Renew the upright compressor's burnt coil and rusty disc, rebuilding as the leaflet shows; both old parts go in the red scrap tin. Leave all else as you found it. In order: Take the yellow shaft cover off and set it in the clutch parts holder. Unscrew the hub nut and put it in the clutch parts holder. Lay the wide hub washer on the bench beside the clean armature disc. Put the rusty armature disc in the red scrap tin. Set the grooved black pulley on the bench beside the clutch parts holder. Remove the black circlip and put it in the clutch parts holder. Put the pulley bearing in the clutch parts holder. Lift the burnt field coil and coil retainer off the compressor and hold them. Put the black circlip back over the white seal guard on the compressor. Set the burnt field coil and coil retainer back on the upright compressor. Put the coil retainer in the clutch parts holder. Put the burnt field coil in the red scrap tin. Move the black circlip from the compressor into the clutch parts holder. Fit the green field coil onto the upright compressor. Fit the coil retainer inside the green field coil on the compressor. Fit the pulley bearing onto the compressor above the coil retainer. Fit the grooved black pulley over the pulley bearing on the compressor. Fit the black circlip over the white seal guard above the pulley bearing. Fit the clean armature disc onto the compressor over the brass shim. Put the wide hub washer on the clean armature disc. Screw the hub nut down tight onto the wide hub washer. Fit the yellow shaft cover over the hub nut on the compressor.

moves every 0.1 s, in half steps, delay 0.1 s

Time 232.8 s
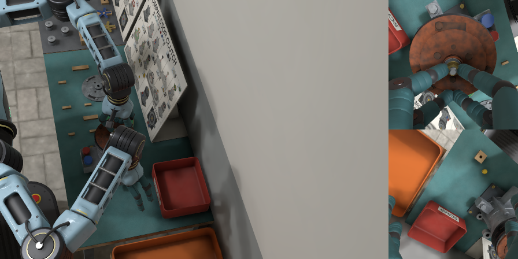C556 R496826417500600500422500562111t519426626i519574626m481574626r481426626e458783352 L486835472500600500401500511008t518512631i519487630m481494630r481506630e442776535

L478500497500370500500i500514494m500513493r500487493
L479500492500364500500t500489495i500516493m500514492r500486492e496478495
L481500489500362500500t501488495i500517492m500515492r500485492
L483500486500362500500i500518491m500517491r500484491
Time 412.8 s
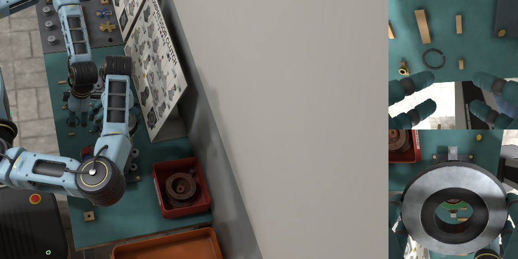C556 R486819466500600499404499472111t518437631i519567630m481567630r481436631e483769390 L450867497484599496520500402037t518526611i519474611m481473611r481526611e429786564

R497572505i502443501m502438499r502551501 L461590531
R497560500i502443501m502438499r502551501 L476554517500494503500
R497544498i502443501m502438499r502551501e503514500
R498526496i502443501m502438499r502551501e501506498
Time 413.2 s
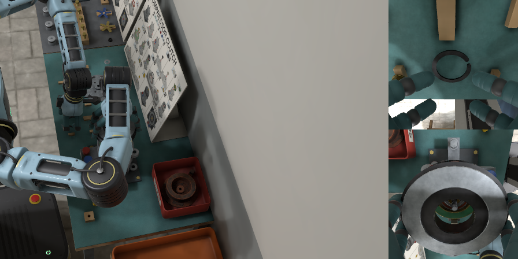C556 R486833468500600500404499472111t518437631i519567630m481567630r481436631e485775392 L443883503480598494528500404037t518526611i519474611m481473611r481526611e425794568

R497510498i502443501m502438499r502551501
Ri502443501m502438499r502551501
Rt499540503i502443501m502438499r502551501
Ri502443501m502438499r502551501
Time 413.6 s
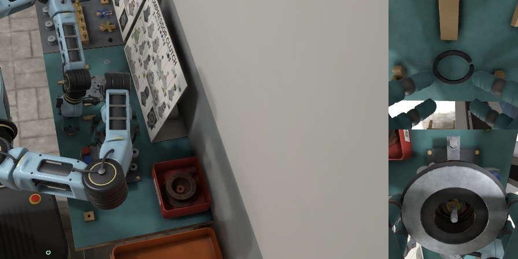C556 R486837468500600500404500472111t518437631i519567630m481567630r481436631e485776392 L442884503479598494528500404037t518526611i519474611m481473611r481526611e425795568

Ri502443501m502438499r502551501
Ri502443501m502438499r502551501
Ri502443501m502438499r502551501
R497494498i502443501m502438499r502551501
Ri502443501m502438499r502551501 L500500497
Ri502443501m502438499r502551501
Ri502443501m502438499r502551501
R496492499i502443501m502438499r502551501
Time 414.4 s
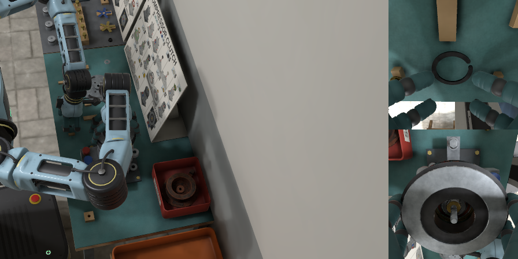C556 R486837467500600500404500472111t518437631i519567630m481567630r481436631e485776391 L443884503480598494528500404037t518526611i519474611m481473611r481526611e425795568

Ri502443501m502438499r502551501 L497498500
Ri502443501m502438499r502551501
Ri502443501m502438499r502550501
R497494500i502443501m502438499r502550501
R499496502i502443501m502438499r502550501
R499504502i502443501m502438499r502550501
R497512500i502443501m502438499r502550501
R497518498i502443501m502438499r502550501
